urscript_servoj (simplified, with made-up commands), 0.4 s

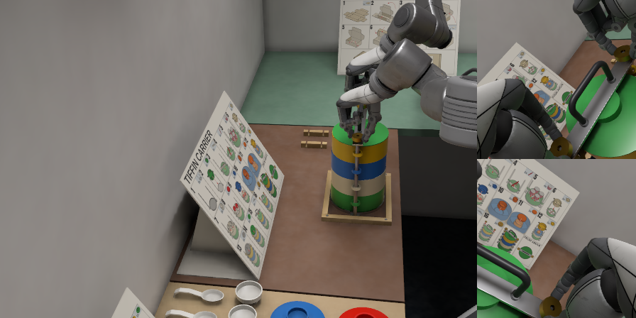R joints 108 55 -102 136 60 -76 118, 557 -79 242, 0 1 -100, 99 -12 -1, 10, tips 15 31 134, 16 68 135, 7 47 73, -11 44 64. L joints 95 64 -91 135 57 -59 77, 560 87 242, 0 2 -100, -89 46 1, 9, tips 16 -33 134, 16 -68 135, 7 -47 72, -10 -44 63. Torso joints 701. Base. Camera 539 1320 950, 21 -82 -53, -98 -20 -7
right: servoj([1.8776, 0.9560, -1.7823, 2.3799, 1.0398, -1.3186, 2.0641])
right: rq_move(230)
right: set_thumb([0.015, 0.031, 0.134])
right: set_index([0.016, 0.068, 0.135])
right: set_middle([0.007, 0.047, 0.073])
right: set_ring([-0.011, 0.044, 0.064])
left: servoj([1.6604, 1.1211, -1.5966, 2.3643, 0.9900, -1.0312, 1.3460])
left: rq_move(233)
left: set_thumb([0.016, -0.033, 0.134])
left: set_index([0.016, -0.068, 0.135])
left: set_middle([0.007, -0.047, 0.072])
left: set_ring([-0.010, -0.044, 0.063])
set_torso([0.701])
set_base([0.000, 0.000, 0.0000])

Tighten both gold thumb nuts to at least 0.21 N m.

right: servoj([1.9725, 0.7431, -1.7657, 2.2227, 1.4576, -1.6088, 2.6366])
right: rq_move(254)
right: set_thumb([0.017, 0.055, 0.126])
right: set_index([0.020, 0.045, 0.126])
right: set_middle([0.007, 0.048, 0.069])
right: set_ring([-0.011, 0.045, 0.061])
left: servoj([1.7498, 1.1704, -1.6623, 2.2093, 1.6115, -0.6119, 0.2348])
left: rq_move(255)
left: set_thumb([0.018, -0.057, 0.125])
left: set_index([0.021, -0.044, 0.126])
left: set_middle([0.007, -0.048, 0.068])
left: set_ring([-0.011, -0.045, 0.060])
set_base([0.000, 0.000, -0.0001])
